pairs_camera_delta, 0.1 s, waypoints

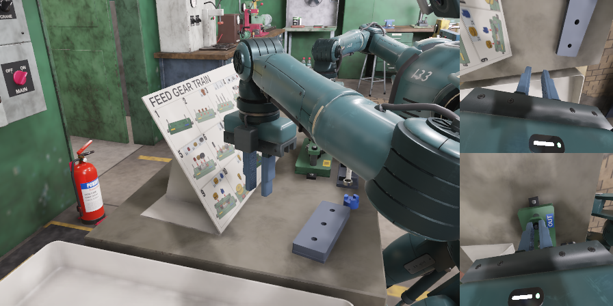R 267 -88 1053, 2 92 39, 97 8 -24, 12. L 49 55 604, 3 92 39, 78 23 -59, 22. Base. Camera 1274, -2 -92 -39

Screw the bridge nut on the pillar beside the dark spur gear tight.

R: position x=+0 y=-1 z=+0 rotation rx=+0.1 ry=+5.1 rz=+2.1 grip=-12 | L: position x=+0 y=-1 z=+0 rotation rx=+0.2 ry=-0.4 rz=+0.1 grip=+1 | base forward=+0 left=+0 turn_left=+0.0
